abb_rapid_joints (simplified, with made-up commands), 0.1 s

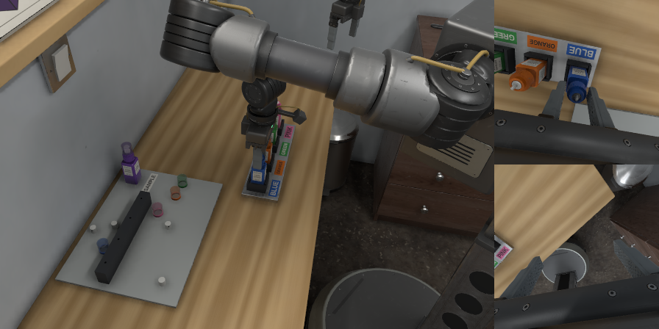R joints 107 33 -112 99 -76 12 155, 541 -265 204, 0 0 -100, 0 -100 0, 110. L joints 103 33 -125 123 -60 -6 -156, 426 240 107, 1 -1 -100, -47 88 -1, 34. Torso joints 768. Base. Camera -69 847 815, 48 -55 -68, -73 -68 3
T_ROB_R: MoveAbsJ [106.7,33.2,-111.6,98.8,-75.8,11.9,154.5], v10, fine, tool0;
T_ROB_R: g_MoveTo 110.0;
T_ROB_L: MoveAbsJ [102.9,32.5,-125.3,123.2,-60.0,-6.0,-156.3], v10, fine, tool0;
T_ROB_L: g_MoveTo 33.6;
Set_torso [767.5];
Set_base [0.0,0.0,0.0];

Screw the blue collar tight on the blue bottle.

T_ROB_L: MoveAbsJ [102.5,32.5,-124.7,123.0,-60.7,-5.5,-147.4], v30, fine, tool0;
T_ROB_L: g_MoveTo 40.6;
Set_base [0.1,0.0,0.0];
